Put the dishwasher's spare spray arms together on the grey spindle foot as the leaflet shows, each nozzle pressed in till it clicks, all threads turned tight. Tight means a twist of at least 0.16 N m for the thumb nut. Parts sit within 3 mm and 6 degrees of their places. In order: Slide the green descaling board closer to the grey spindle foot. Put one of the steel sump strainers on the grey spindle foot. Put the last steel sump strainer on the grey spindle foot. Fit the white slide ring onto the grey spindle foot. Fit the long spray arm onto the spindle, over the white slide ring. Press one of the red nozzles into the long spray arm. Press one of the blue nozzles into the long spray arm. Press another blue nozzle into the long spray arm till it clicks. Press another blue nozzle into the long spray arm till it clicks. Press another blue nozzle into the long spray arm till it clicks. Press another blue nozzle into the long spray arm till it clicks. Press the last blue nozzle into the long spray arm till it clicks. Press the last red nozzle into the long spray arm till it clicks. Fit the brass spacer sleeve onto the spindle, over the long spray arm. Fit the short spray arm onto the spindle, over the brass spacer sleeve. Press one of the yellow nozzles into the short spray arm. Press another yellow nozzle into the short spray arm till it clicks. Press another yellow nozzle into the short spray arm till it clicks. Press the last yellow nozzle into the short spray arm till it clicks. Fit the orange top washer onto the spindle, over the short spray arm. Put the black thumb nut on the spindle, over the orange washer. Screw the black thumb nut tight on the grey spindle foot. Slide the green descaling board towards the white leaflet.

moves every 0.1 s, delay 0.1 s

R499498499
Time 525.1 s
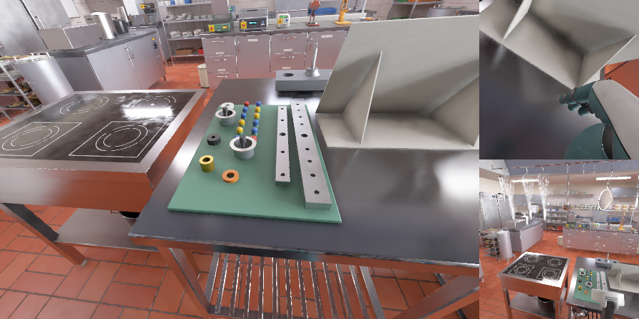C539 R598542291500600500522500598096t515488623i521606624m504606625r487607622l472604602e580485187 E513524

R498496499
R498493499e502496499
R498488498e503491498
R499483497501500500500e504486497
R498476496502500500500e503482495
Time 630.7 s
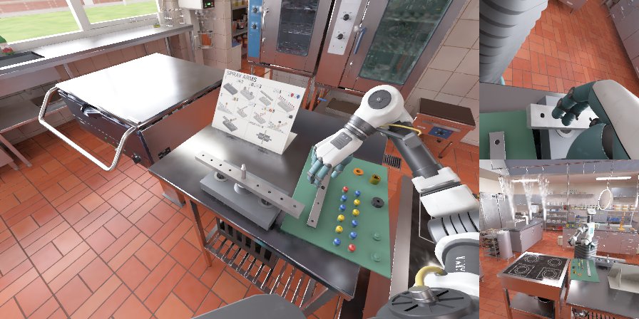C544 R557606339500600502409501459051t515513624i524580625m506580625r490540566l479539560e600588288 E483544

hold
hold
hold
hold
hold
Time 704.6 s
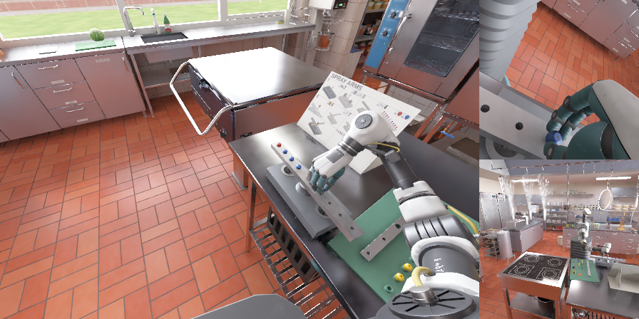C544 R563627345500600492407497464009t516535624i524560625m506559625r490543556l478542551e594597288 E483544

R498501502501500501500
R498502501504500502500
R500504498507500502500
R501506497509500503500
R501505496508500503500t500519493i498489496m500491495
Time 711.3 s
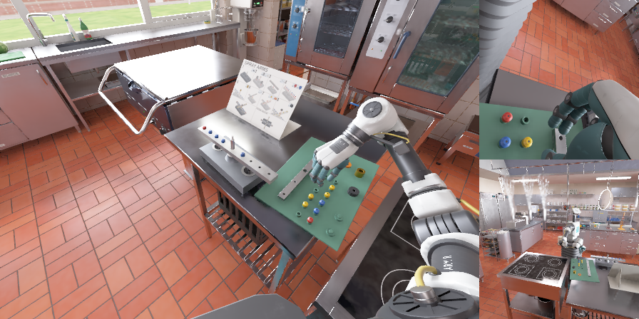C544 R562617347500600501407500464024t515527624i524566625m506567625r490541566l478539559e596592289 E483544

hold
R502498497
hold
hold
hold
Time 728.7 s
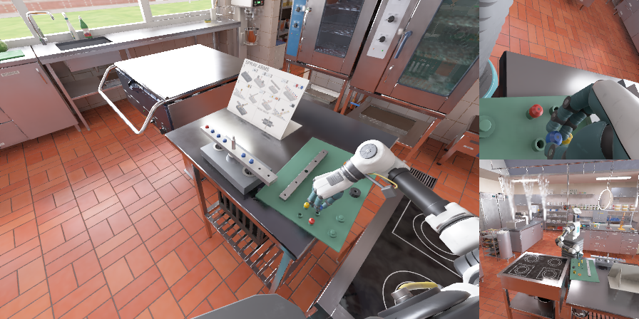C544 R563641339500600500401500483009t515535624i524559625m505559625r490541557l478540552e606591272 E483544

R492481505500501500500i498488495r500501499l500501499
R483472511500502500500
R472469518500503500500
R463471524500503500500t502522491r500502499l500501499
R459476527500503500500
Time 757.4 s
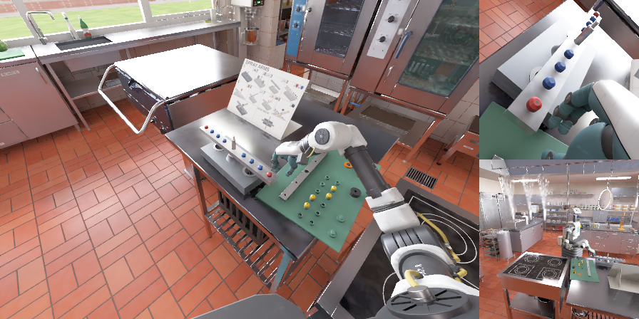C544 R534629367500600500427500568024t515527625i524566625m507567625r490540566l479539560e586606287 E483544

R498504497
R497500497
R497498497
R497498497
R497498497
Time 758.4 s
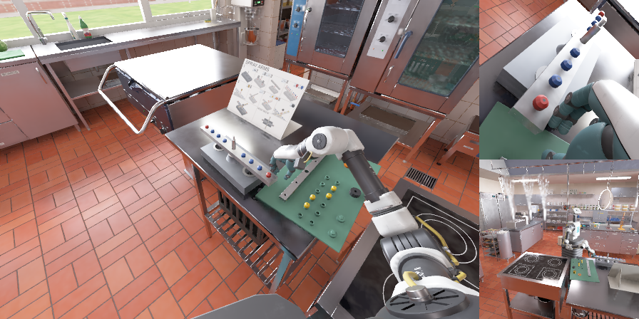C544 R533630366500600500427500568024t515527625i524566625m507567625r490540566l479539560e586607286 E483544

R500477501
R499479500
R500488499
hold
R499498499
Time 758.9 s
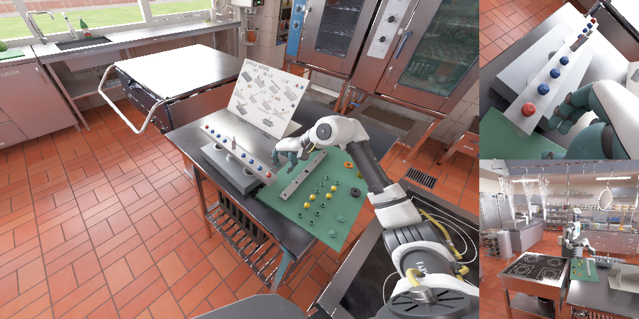C544 R534623366500600500427500568024t515527625i524566625m507567625r490540566l479539560e587604288 E483544

hold
R501498500500501500500t500495500i500505500m500505500
R513497502500504500500t500491500i500509500m500509500
R527496504500508500500
R542497507500513500500
R550500509500516500500
R553503510501516500500
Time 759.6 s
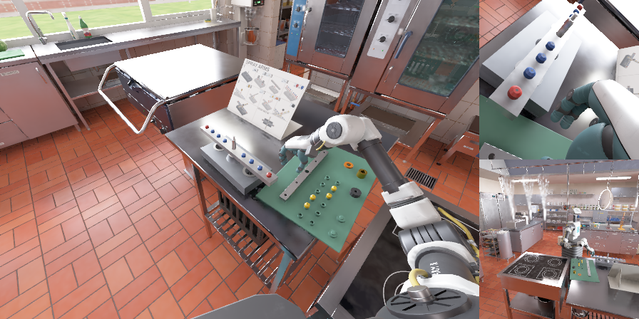C544 R547623369500600500437500577042t515518625i524575625m507575625r490540566l479539560e598595284 E483544

R553505510501516500500
R553505510500516500500
R552506510500516500500
R553507510500516499500
R553507510500516499500
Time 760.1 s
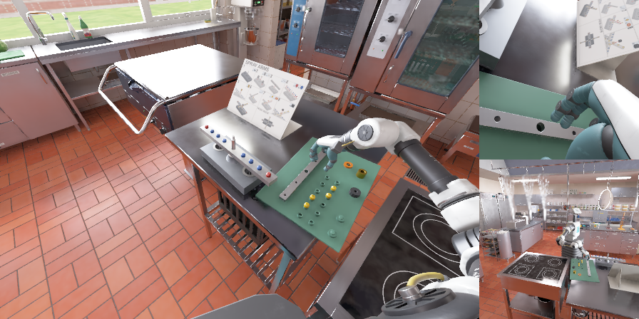C544 R574626374499600500461499592042t515518625i524575625m507575625r490540566l479539560e608582278 E483544

R552507510500516499500
R553509510500516500500
R552510510500516500500
R551511509501516499500
R550514509501516499500
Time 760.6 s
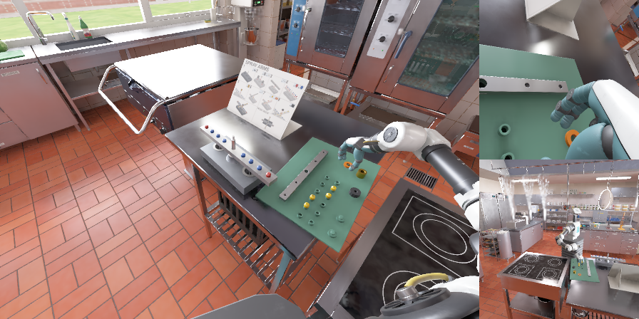C544 R599631379499600500486500599042t515518625i524575625m507575625r490540566l479539560e608580278 E483544

R547516509500515499500
R536518507500511499500
R523518504500507499500
R509511501500504499500
R501503500
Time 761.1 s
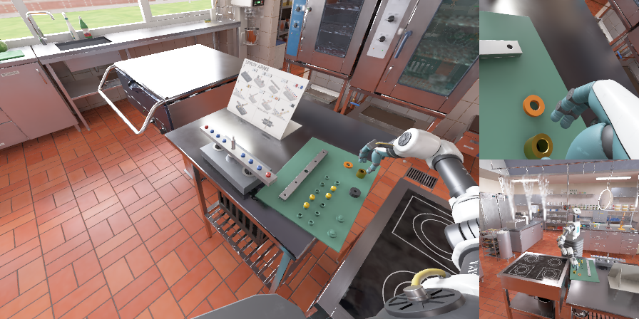C544 R621641383499600500509500600042t515518625i524575625m507576625r490540566l479539560e603586283 E483544

hold
R498498499
hold
R497502498
R495509497
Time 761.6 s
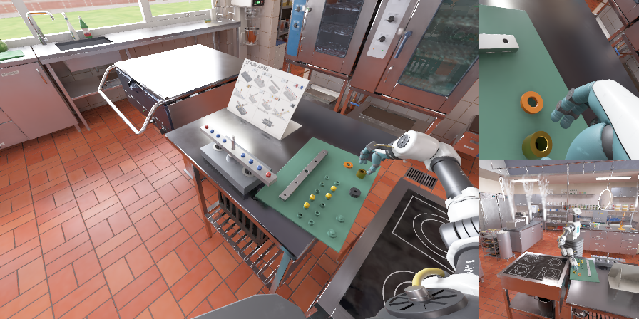C544 R622641384500600500509500600042t515518625i524575625m507576625r490540566l479539560e603586283 E483544

R494515496
R496517497
R498513498t500508500i500495500m500495500
R498506499
Ri500495500m500495500
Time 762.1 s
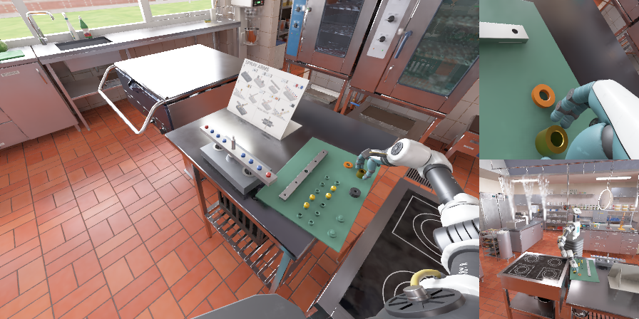C544 R620648383500600500509500600040t515519625i524575625m507575625r490540566l479539560e601589283 E483544

R499498499t500506500i500495500m500494500
Rt500501500i500495500m500495500
Ri500495500m500494500
Rt500503499i500499500m500498499
Rt501512497i500498499m500497498r500500499l500500499
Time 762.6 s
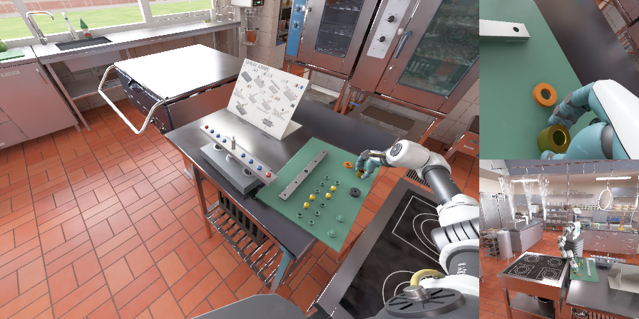C544 R620649383500600500509500600027t515525625i524567626m507567626r490540566l479539560e601590283 E483544

R499495498t502520495i499495498m499494497r500500497l500500497
R499488498t502523493i499491497m499490496
R499482499t502520494r500500497
R498479499i499489497r500500497l501501498
R498483499l501501498
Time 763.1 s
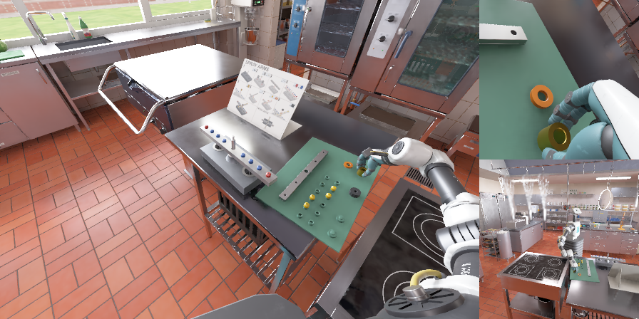C544 R620646383500600500509500600023t515529624i524567625m506567625r490540563l479539557e602588282 E483544

Rt501519494r500500497l501501498
R498496499r500500497l500500498
hold
Rr500501497l500500498
R497496499500499500500
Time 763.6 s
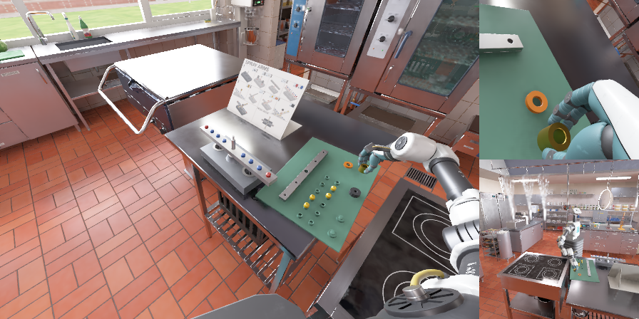C544 R620642383500600500509500600023t515529624i524567625m506567625r490540559l479540554e604586282 E483544

R485490500500495500500
R470483502500491500500r499501499l500501499
R456478504500488500500
R448477506500485500500
R444478507500485500500r500502499l500501499
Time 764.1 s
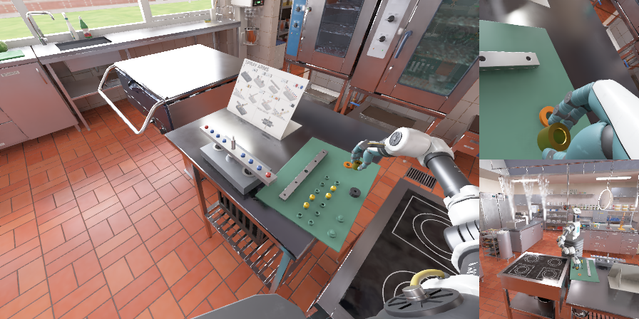C544 R607636384500600500496500600023t515529624i524567625m506567625r490541556l478541552e603586282 E483544

R443479507500485500500
R443479506500486500500
R443480506500487500500
R443480506500488501500
R443480507500488501500
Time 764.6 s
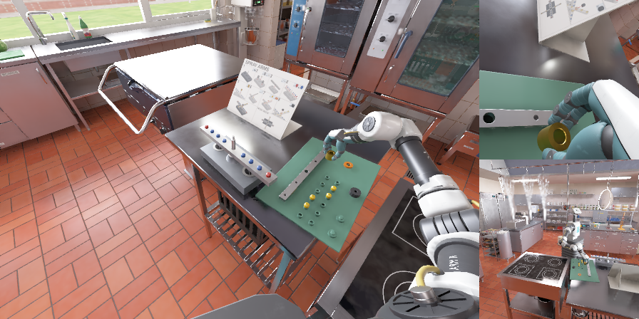C544 R578626388500600500471500596023t515529624i524567625m506567625r490543556l478542551e595592290 E483544

R443481507500489500500
R442481507501490500500
R442481506500490500500
R444482505500490500500
R443482506500491500500
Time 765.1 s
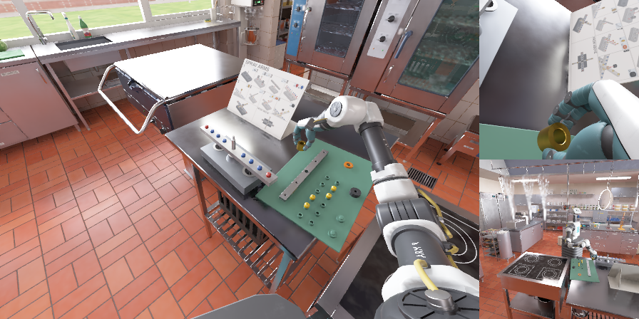C544 R552618392500600500455500589023t515529624i524567625m506567625r490543556l478542551e582597300 E483544

R443482506500492501500
R442482506500492501500
R443484505501493500500
R442484506501494500500
R442485506500495500500
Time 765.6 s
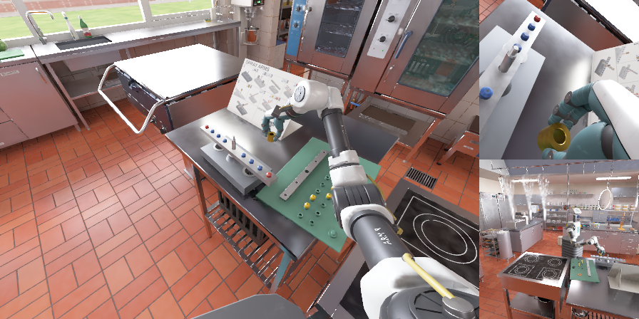C544 R524611396499600500442499582023t515529624i524567625m506567625r490543556l478542551e560598311 E483544

R442487506500495500500
R443490505501496500500
R453496504501498500500
R467502502
R483503501i497489497
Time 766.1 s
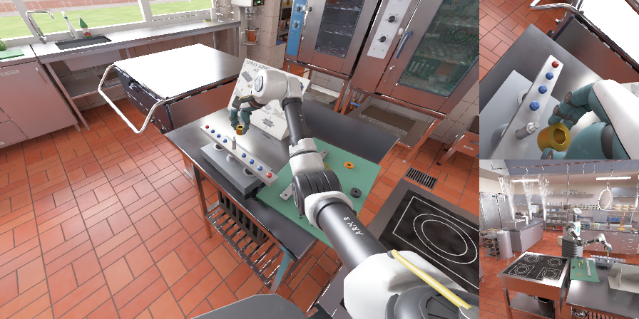C544 R496606399500600500436500577023t515529624i524567625m506567625r490543556l478542551e539594317 E483544

hold
hold
R500498498
hold
R499501498
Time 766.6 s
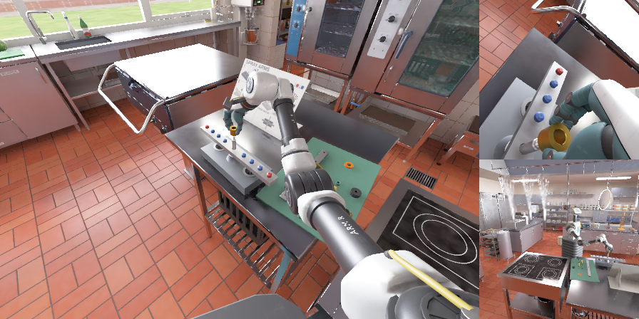C544 R491608400500600501436499577023t515529624i523567625m506567625r490543556l478542551e536593317 E483544

R499507498499499501500
R500512498
R500514499499500501500
R500513499
R499514498
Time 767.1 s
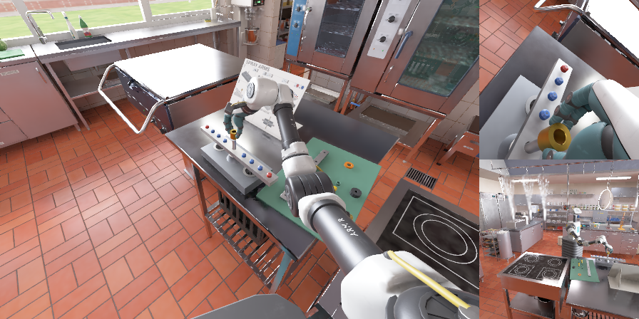C544 R492613400498600499436500577023t515529624i523567625m506567625r490543556l478542551e536596316 E483544

R499517498
R499523498
R499523498
R499518498
R500509498
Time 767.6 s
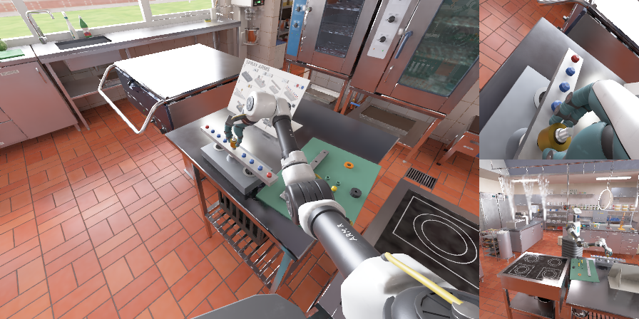C544 R491624400498600499436500577023t515529624i523567625m506567625r490543556l478542551e537600313 E483544

R500503498
hold
hold
R499497499t500514496i499491498m501493498
Rt500505499i500497499m500498499
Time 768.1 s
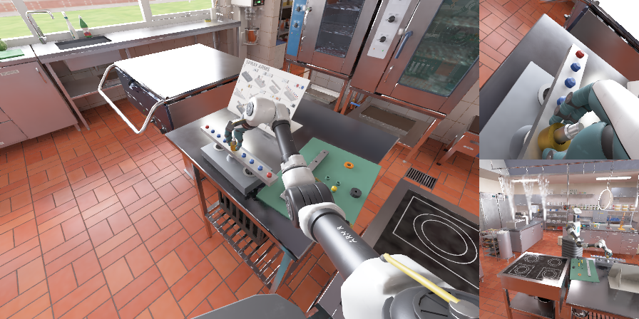C544 R492626400498600499436499577023t515529624i523567625m506567625r490543556l478542551e537601313 E483544

Rt500499500i500501500m500501500
Rt500497500i500504500m499503500
Rt500495500i499505500m500505500
R499496498t500490500i500509500m500509500r500498504l501498503
R500489498t501492500i501504500m501506500l501497504
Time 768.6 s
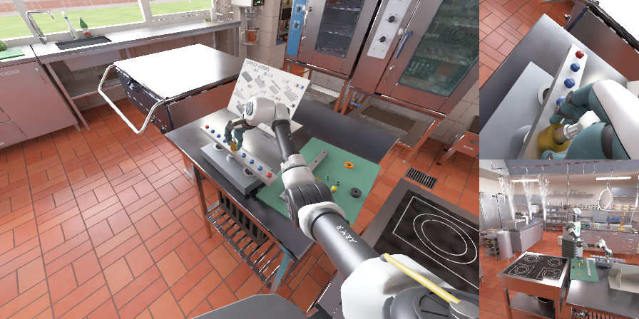C544 R491626400498600499436500577032t514524625i523572625m505571625r490543556l478542551e537600313 E483544

R500479499t501495500i501502500m501503500r500498507l500499504
R500469499r500500504l500499502
R499464498r500500502l500500502
R499466498r500500502
R499475499r500500502l500500502
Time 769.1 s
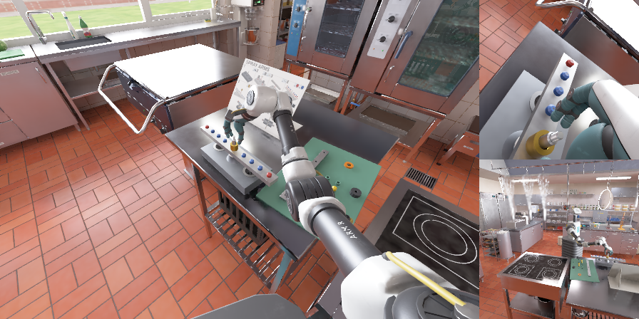C544 R491615400498600499436499577043t515518625i524575625m506576625r490541562l478540556e537596315 E483544

R499486499
Rr500500502l500500502
hold
R499498498l501500501
Rr500499501l501500501
R506494497t500504500i500499500m500499500l501499501
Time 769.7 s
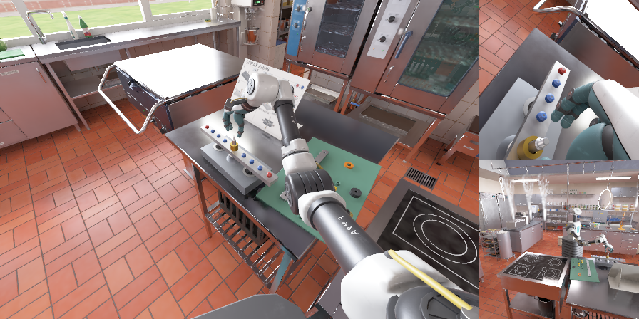C544 R491609400498600499436500577043t515518625i524575625m506576625r490541566l478540559e536593317 E483544

R517488495500499500500t500510498i500496499m500496499r500500498l500500499
R533489493500498500500t500505500i500498500m500498500r500500499l500499500
R547499490501498500500t500510498i500494499m500494499r500501498l500500498
R554511488500497499500t500496501i500500501m500500501r500500501l500500501
R556517488500497499500
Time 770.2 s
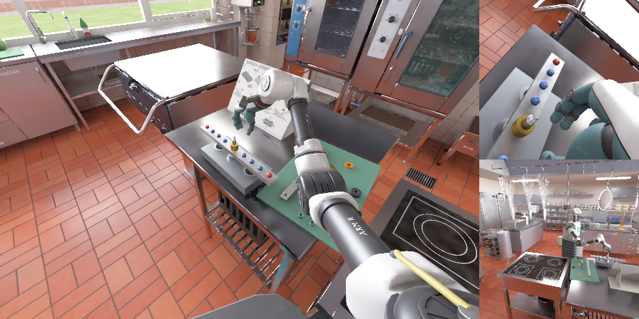C544 R504607398498600500434499576032t515525624i524572625m506573625r490540565l479539559e546595316 E483544

R553519489500497500500
R552522489500497500500i500501500m500501500
R551524489500497499500
R552525489500497499500
R551526490500497500500
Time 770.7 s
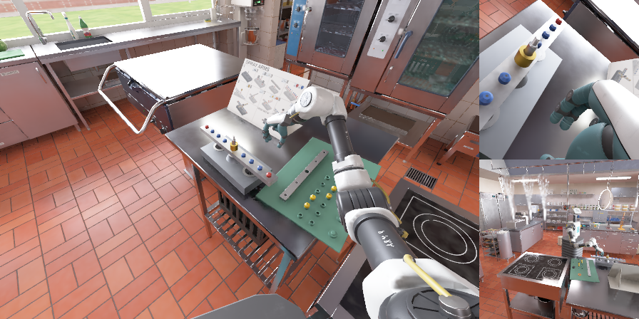C544 R531618392499600500431499572037t515521625i524573626m506573625r490540566l478539559e567599307 E483544

R550527490500498500500
R549529490500498499500
R548532490501498499500
R540532491501498500500
R528528493500498500500
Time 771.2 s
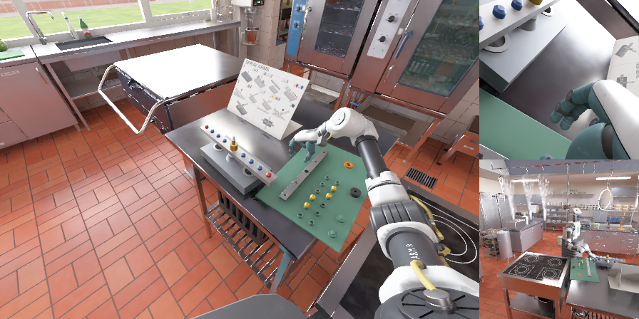C544 R557633388500600500427500569037t515521625i524573625m506573625r490540566l478539559e582599297 E483544

R515519496
R505509497
hold
R499498499
hold
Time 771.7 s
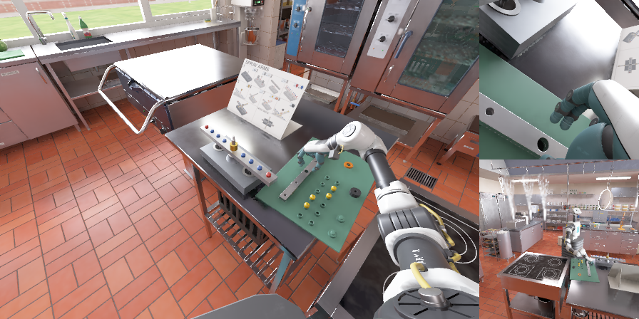C544 R565642386499600500426499568037t515521625i524573625m506573625r490540566l478539559e584600295 E483544

hold
R499506498
R499514498
R499518498
R499515499t500506500i500495500m500495500
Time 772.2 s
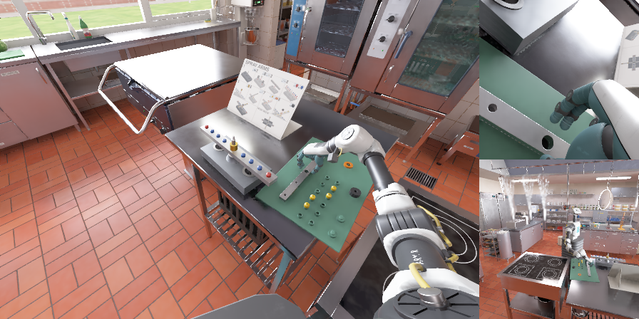C544 R565646386499600500426500568037t515521625i524573625m506573625r490540566l478539559e584601295 E483544

R499509499
Ri500495500m500495500
Rt500505500i500494500m500495500
R499498498t499500500i500495500m500495500
Rt500499500i500497500m500494500
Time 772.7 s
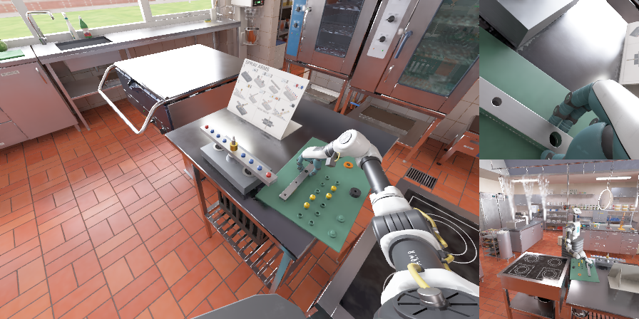C544 R565650386500600500426500568025t515526625i524566626m507566626r490540566l478539559e582602295 E483544

Rt501511497i499495498m500496498r500500499l501500499
Rt502524493i499491497m499493496r500500497l501500497
Rt503532488i498488495m499489494
Rt503530489i498487496r500500497
R499496499i498486496m500487495r500500497l500500498
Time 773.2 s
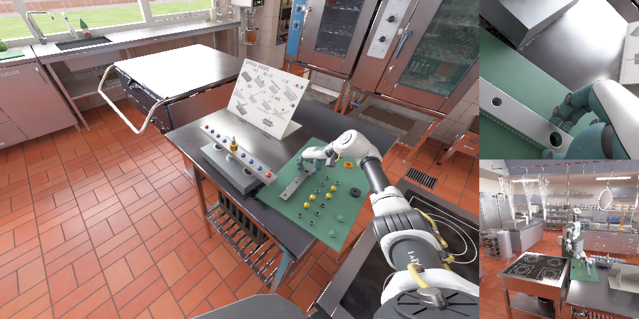C544 R565650386500600500426500568022t515528624i523565625m506566625r490540563l479539557e583602295 E483544

R499489499t503528490l501500498
R499480499r500500497l501501498
R499473499r500500497l500501498
R499472499
R500481498r500501498l500500498
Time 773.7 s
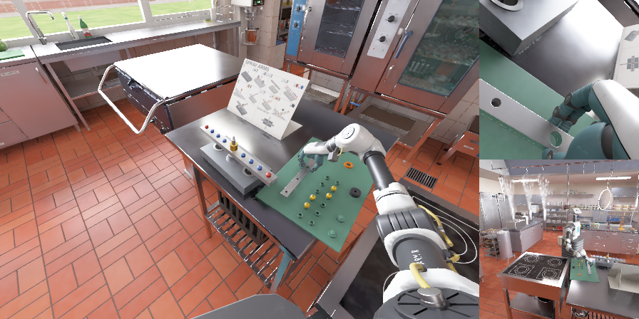C544 R565643386500600500426500568022t515528624i524565626m507566625r490540559l479540554e584600294 E483544

hold
R499497498r499501498l500501498
R499497499
hold
Rr500502499
R499495499
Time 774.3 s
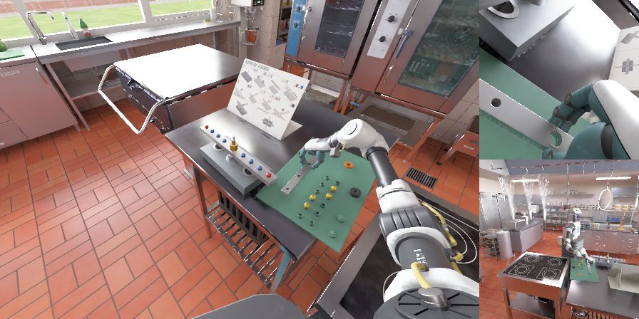C544 R565640386500600500426500568022t515528624i524565626m507566625r490541556l478541551e585599295 E483544

R498482499
R495466499
R489452500501501499500
R481447502
R470449504500501500500
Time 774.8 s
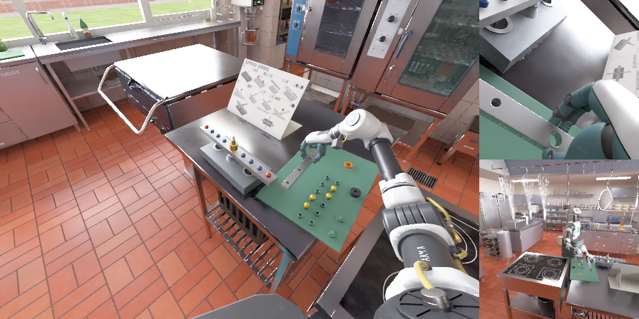C544 R563626387500600501427500568022t515528624i524565626m507566625r490543556l478541551e586595297 E483544

R461454506500502501500
R454462507500502500500
R450469508500502500500
R446476508500502500500
R444481508500503500500
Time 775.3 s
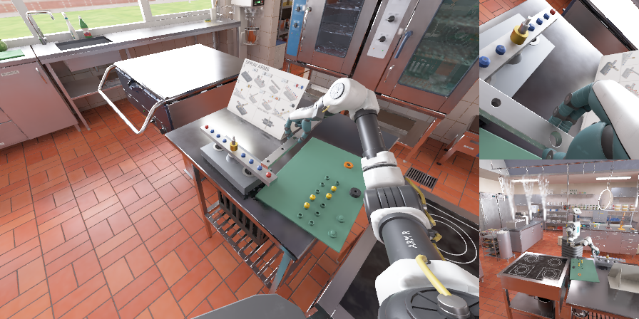C544 R541607391500600500429500570022t515528624i524565626m507566625r490543556l478541551e572593308 E483544

R443486508500503500500
R442490509500503500500
R443494509500502500500
R443497509501502500500
R443501509501503500500
